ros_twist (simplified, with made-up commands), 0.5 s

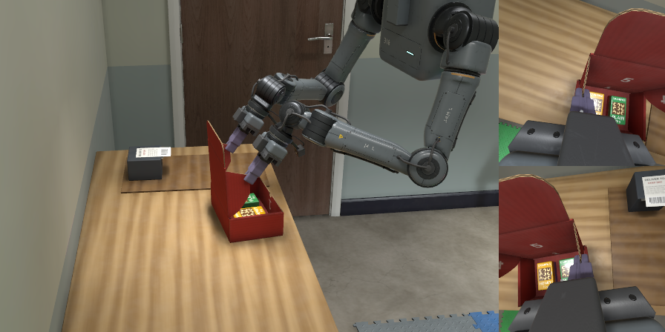R 555 -112 190, 59 -1 -81, -2 -100 0, 2. L 560 102 190, 59 -1 -81, -2 -100 0, 2. Base. Camera 1010 1579 948, -26 -87 -42, -96 29 1

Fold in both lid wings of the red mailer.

right_twist: {linear: {x: -0.052, y: 0.007, z: -0.034}, angular: {x: -0.01, y: -0.42, z: 0.00}}
right_gripper: {position: 0.000}
left_twist: {linear: {x: -0.053, y: -0.004, z: -0.035}, angular: {x: -0.02, y: -0.43, z: -0.01}}
left_gripper: {position: 0.000}
cmd_vel: {linear: {x: 0.000, y: 0.000}, angular: {z: 0.000}}
